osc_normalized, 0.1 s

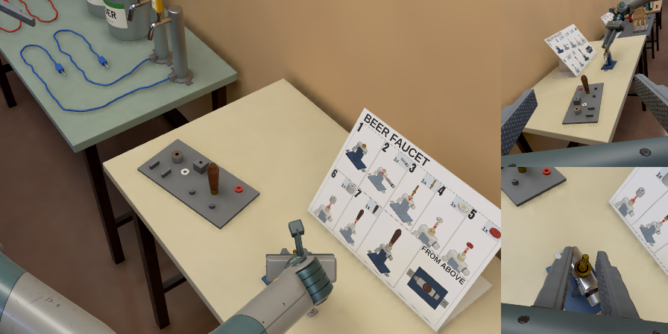R 662 -439 131, 41 58 -71, 82 -58 0, 30. L 408 356 329, 43 -89 -16, -90 -42 -9, 128. Base. Camera 143 -991 1209, 40 55 -73, 81 -59 0

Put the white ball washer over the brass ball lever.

[-0.009, -0.012, 0.036, 0.000, 0.004, -0.014, 0.53, 0.000, 0.000, 0.000, 0.000, 0.000, 0.000, -1.00, 0.000, 0.000, 0.000]
